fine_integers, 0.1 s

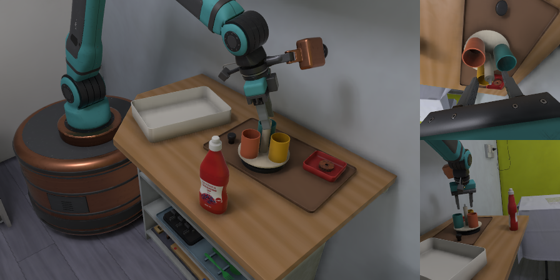R 867 167 817, 28 19 -94, -57 82 0, 52. Camera 1363 -460 1287, -62 54 -57, 65 76 2
86713,16666,81716,-8452,26792,1465,5186

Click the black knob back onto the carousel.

83136,16327,83019,-8753,27710,1014,5186
